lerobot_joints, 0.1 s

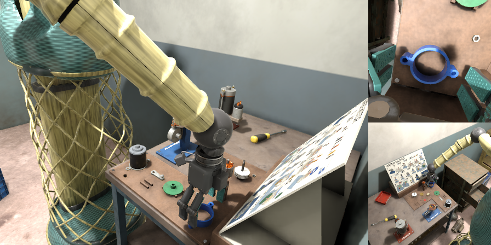R joints 97 20 43 88 101 46 -117, 771 -86 38, 0 0 -100, 3 100 0, 102. Torso joints 820. Base. Camera 1003 -466 490, -57 69 -43, 75 66 6
{"j1.pos": 97.4, "j2.pos": 20.1, "j3.pos": 43.2, "j4.pos": 88.3, "j5.pos": 100.9, "j6.pos": 46.2, "j7.pos": -117.3, "grip.pos": 92, "t1.pos": 819.9, "forward.pos": 0.0, "left.pos": 0.0, "turn_left.pos": 0.0}

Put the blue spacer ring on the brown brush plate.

{"j1.pos": 97.1, "j2.pos": 20.0, "j3.pos": 43.1, "j4.pos": 88.2, "j5.pos": 100.7, "j6.pos": 46.0, "j7.pos": -117.2, "grip.pos": 92, "t1.pos": 819.7, "forward.pos": -0.1, "left.pos": 0.0, "turn_left.pos": 0.0}
